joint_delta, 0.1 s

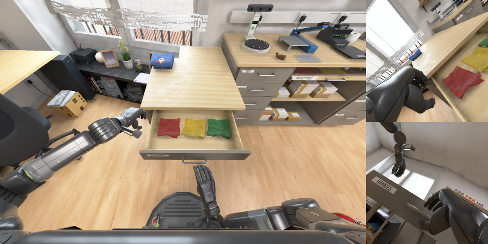R joints 19 32 -104 91 -99 -93 123, 281 -65 706, 91 24 -34, 33 9 94, 33, tips 15 23 124, 21 71 125, 4 71 126, -13 72 122, -28 73 109. L joints 30 56 -44 123 21 -54 47, 484 208 837, 30 -8 -95, -92 24 -31, 36, tips 15 -21 124, 21 -72 126, 4 -72 125, -13 -72 122, -28 -75 109. Torso joints 257. Base. Head 0 49. Camera 103 1 1338, 61 0 -80, 0 -100 0

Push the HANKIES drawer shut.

R502499501498502502501501t500501500l500500500 L500500500500500500500499t500500500i500500500m500500500r500501500l500501500
